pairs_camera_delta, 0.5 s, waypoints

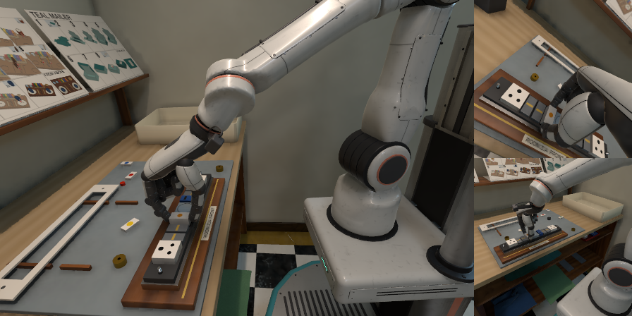R -127 123 550, 8 89 44, -99 3 11, 22, tips 21 37 176, 21 96 178, 9 64 89, -14 60 80, -31 59 72. Base. Camera 429, -6 -89 -45

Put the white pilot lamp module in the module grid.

position x=+1 y=+6 z=+3 rotation rx=+0.0 ry=+0.0 rz=+0.1 grip=-15 thumb thumb_x=+1 thumb_y=+18 thumb_z=-4 index index_x=+2 index_y=-18 index_z=-5 middle middle_x=+0 middle_y=-1 middle_z=+0 ring ring_x=+0 ring_y=+0 ring_z=+0 little little_x=+1 little_y=+0 little_z=+0
